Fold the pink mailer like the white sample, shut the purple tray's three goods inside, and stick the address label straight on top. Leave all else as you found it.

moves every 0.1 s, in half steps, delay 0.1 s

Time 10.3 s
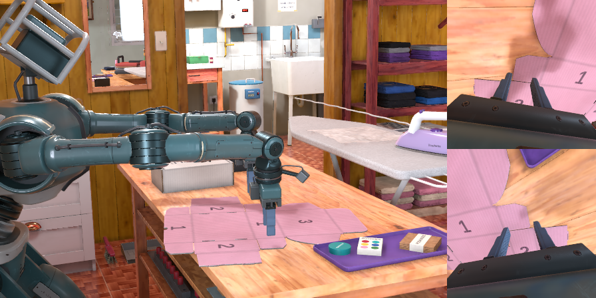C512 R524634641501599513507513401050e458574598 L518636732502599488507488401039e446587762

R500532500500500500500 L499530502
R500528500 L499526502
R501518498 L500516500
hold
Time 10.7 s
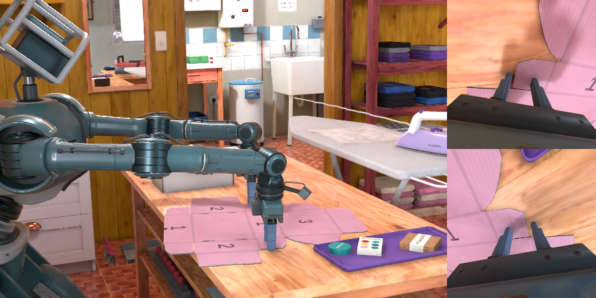C512 R524645641499599512507512401040e459579600 L518645732501599488507488401039e446591762

hold
R500504507 L502508497
R498502516 L502504494
R499502522 L504502488
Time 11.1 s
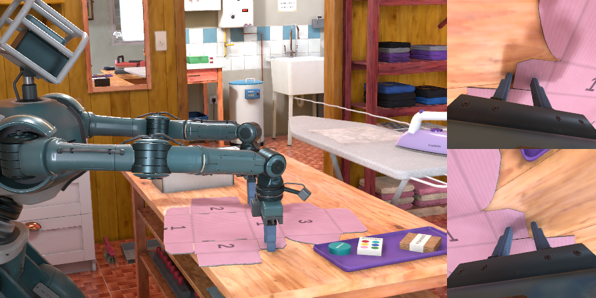C512 R524645641499599512507512401040e459579600 L518645732501599489507488401040e446591761

R499502522502498501500 L503502482
R499496514 L502496484
R500488510 L500488487
R499476512 L501476486
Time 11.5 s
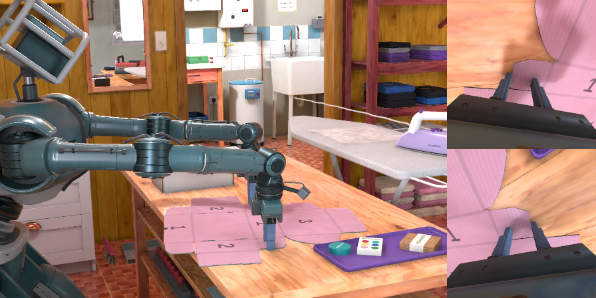C512 R524645643499599511507511401040e459579602 L518645731501599489508489401040e446591760

R498466516 L500466483
R498460523 L501458476e506476495
R498462526e498478509 L500462473
R499488504 L499488494
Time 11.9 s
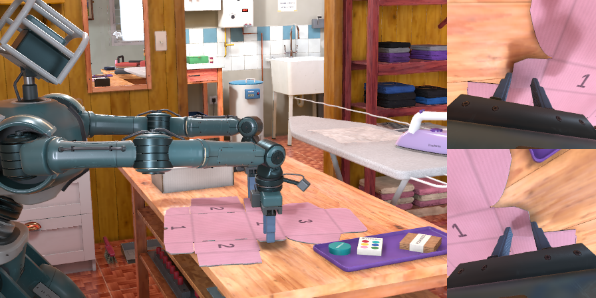C512 R524639644499599511507511401041e459576603 L518639730501599489508489401041e447587760

R501520481 L499522519
R502546474 L499546524
R501544486 L500544513
R498528506 L499528494
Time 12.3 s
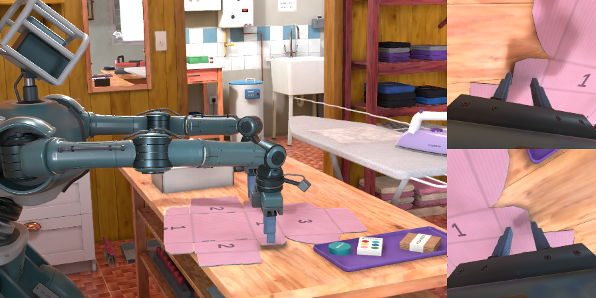C512 R524641642499599512508512401040e459576601 L518641732501599488507488401039e446588762

R500508517 L500508483
R500488517 L500488483
R500476513 L501476486500500500500
R499462519 L501462481
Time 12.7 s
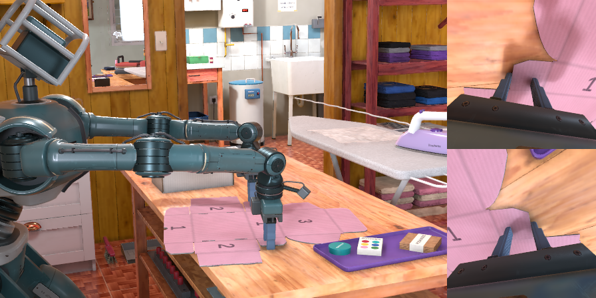C512 R524644644499599512507512401040e459578602 L518644731501599489508489401040e446590761

R498454526 L502454474
R495452536 L502452464
R497456545504500501500 L502456454496500499500
R497462555514500501500 L502462447487500500500
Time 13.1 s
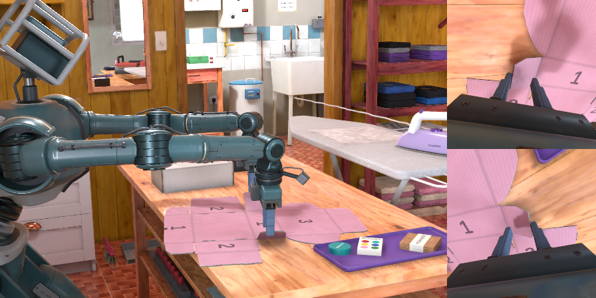C512 R524637646499599511507511401040e459574604 L519636728501599489508489401040e448586759

R497466558523500499500 L503466442477502501500
R496474559529500501500 L504474441471500499500e502498494
R495484561530500503500 L504484438470500497500
R496498562530500503500 L504498441470500497500
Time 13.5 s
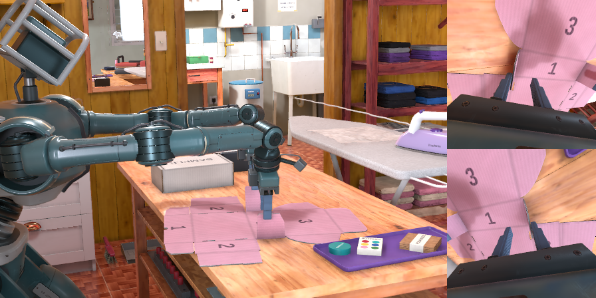C512 R523628659498597525507525403040e459573606 L519628715502597475508475403040e449584755

R495510561529500501500 L504510441471500499500
R497522555529500501500 L503522445471500499500
R497532548529500501500 L503532452471500499500
R498540536524500501500 L503538462474500498500
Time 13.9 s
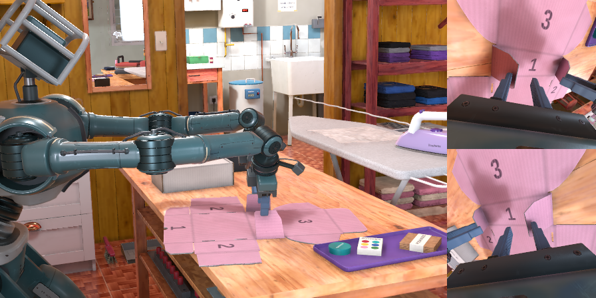C512 R522630671497589545507545411040e460578607 L520630703503590456507456411039e449589754

R498540526519500501500 L502538474480500497500
R498532516512500501500 L500532483488500499500
R500526510 L500526490
R501514506 L501514496
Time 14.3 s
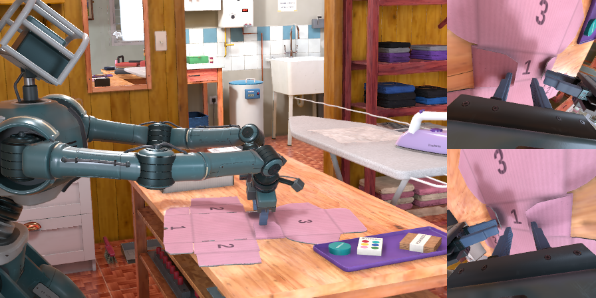C512 R521638677495582557506557418040e460586607 L521637697505582443506443418039e448597753

R500504500498500499500 L500502500503500500500
R500486493486500499500 L500486507516500502500
R500466483471500499500 L500466517530500503500
R502450467462500497500 L499450534536500502500
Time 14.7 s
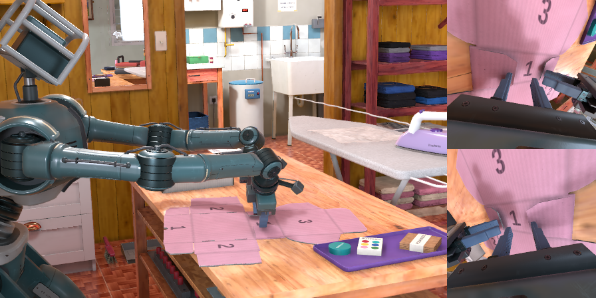C512 R521638677496584554506554416039e460585608 L521638697504584447507446416039e448596752

R502452450460500497500 L498452550539500501500e510440497
R506466438462500497500e500448510 L496468562538500503500
R505476439468500499500 L495476561533500502500
R502470457480500500500 L496470542519500501500
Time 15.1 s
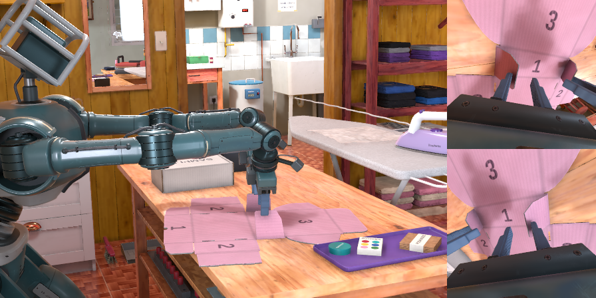C512 R522630670498595532507532406040e460574611 L520629704503595468507468406039e450585751

R501462478 L499460522507500500500
R500470493 L500470507
hold
hold
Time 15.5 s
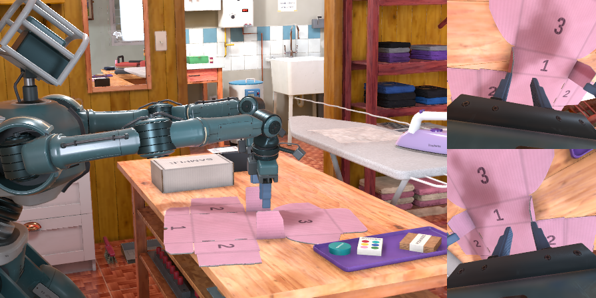C512 R523622662498598521507521402040e459569611 L520622712502598480508479402039e450580752

hold
hold
R466500485498500499500 L467500508503500500500
R431498472496500499500 L433498517
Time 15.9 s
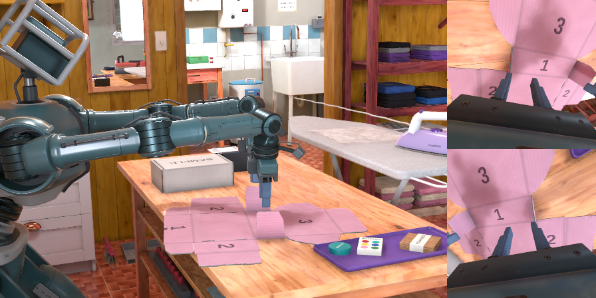C512 R523622662498598521507521402040e459569611 L520622712502598479508479402039e450580752

R410496463496500499500 L412496525504500501500
R405496464496500499500 L408496524504500501500
R401498462496500502500 L406498523504500501500e457504578
R401498462496500502500 L405496524504500501500
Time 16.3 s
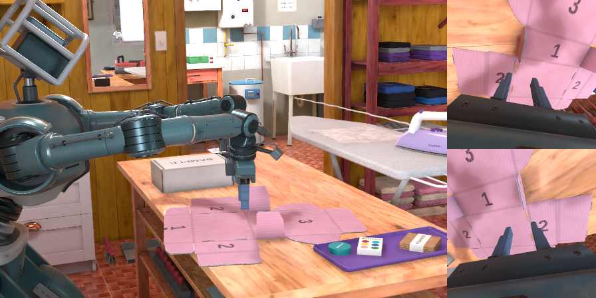C512 R507622655500598518508518402040e454564591 L504622716502598483508482402039e443583769

R403498463496500502500e458480432 L405496524504500501500
R403500463494500501500 L405498524506500502500
R410512463 L408506524
R420528463503500502500 L415516524503500502500
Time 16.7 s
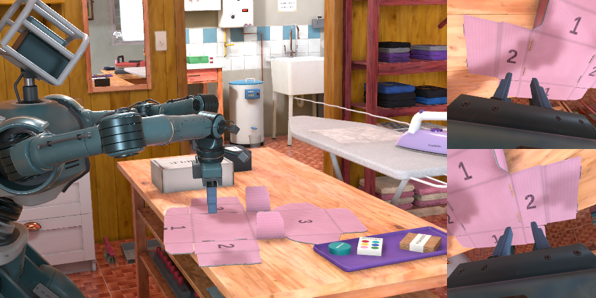C512 R487621647500599514508514401040e446561576 L484621720502599486508486401039e434584782

R436550465510500503500 L427538525
R449568468513500502500 L439560525
R465570474512500501500 L453574523
R476562482509500502500e477528473 L466574519
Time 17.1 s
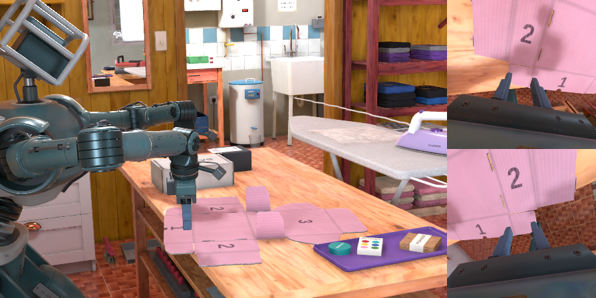C512 R473631640499598520507520402040e437566563 L468629725502599488508487401039e424587792

R489548492506500502500e490516487 L479558512e478514513
R497536498 L491542506
R501530498 L499532502
R500530500 L500532500
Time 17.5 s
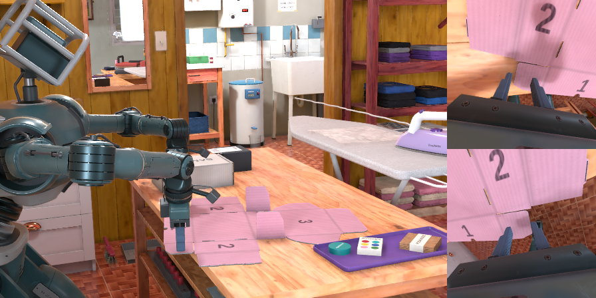C512 R470642637498597524507524403040e434571560 L464641728501599488508487401039e418591795

R500522500 L500522500
hold
hold
R504500505 L503504492
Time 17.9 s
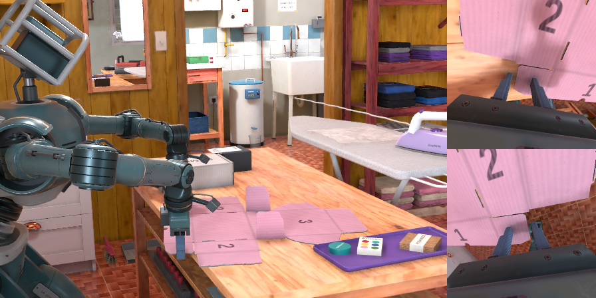C512 R469646637498597524507524403040e435573560 L464645728502599488508488401039e418592795

R507500510 L508502486
R505500514 L507502480
R500498513 L506500482
R498494509 L501496488
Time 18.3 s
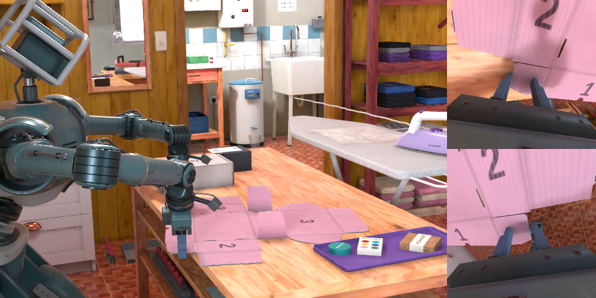C512 R470646639498597524507524403039e436573562 L464645726501599488508488401040e420593794

R500486510 L500488490
R500476510 L500476487
R498468513503498500500 L502466484
R499462519 L502460477
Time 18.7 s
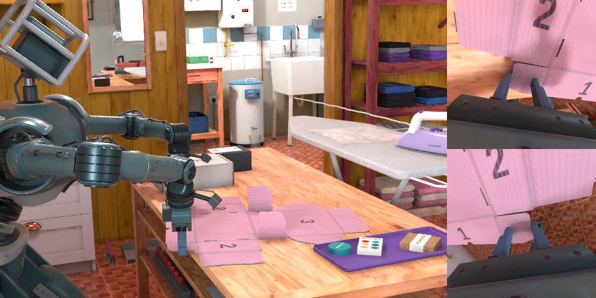C512 R470644639498597523507523403041e437572562 L465643726501599489509489401041e421592793

R497464520 L501462476
R499490502 L500490497
R501522478 L498522523
R502542474 L499542529
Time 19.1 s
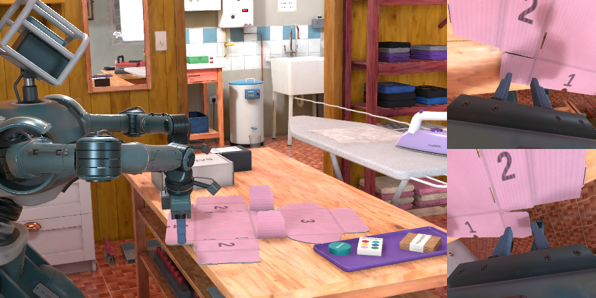C512 R470638641498597524508524403040e437570562 L465637723501599488508488401039e423590792

R501544488e498512496 L498544513
R499530504 L501530496
R500508517 L502508484
R500490517 L501492481
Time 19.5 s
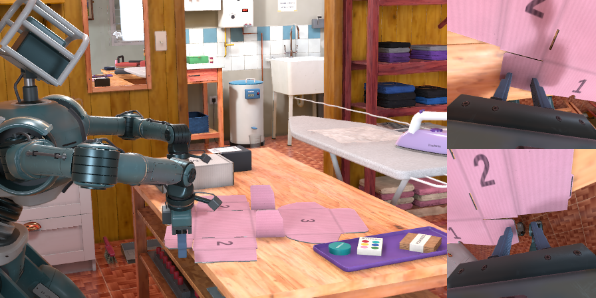C512 R470646638498597524508524403039e436573561 L464645727501599488508488401040e419593794

R500476513 L501480486500500500500e512486494
R498462509 L501464488
R499456512 L502454484
R500452520 L502454474
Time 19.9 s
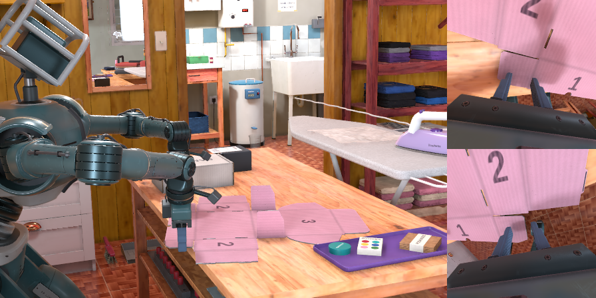C512 R470643641498597524508524403040e437571562 L465642724501599488508488401039e422591792

R499454529 L502456464497500500500
R497456540507500500500 L503460455488500499500
R496460552517500500500 L505466446478500499500
R496470562522500501500e512494514 L504476441473500500500
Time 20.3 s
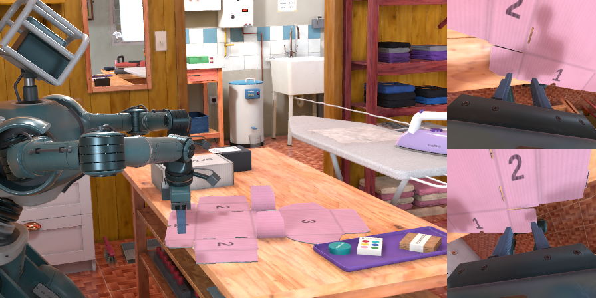C512 R470632647498597526508526404040e439567565 L465631716502599485508485402039e427589789

R496484566523500502500 L504486438471500499500
R496498566523500502500 L502498440470500497500
R496512562522500501500 L504510441470500497500
R497524555522500501500 L503524445471500499500
